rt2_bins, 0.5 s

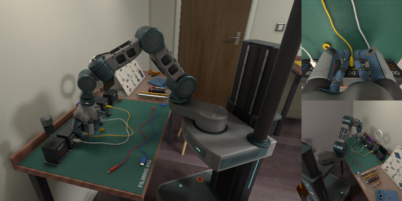R 605 -145 848, 14 -9 -99, 97 21 12, 25, tips 0 -22 158, 22 0 157, 0 22 157, -22 0 157. Base. Camera 551 589 1361, -28 -84 -46, -95 32 0

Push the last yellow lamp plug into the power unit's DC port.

0 129 127 124 105 94 130 226 128 133 128 124 128 128 128 125 128 132 128 128 128 128 128
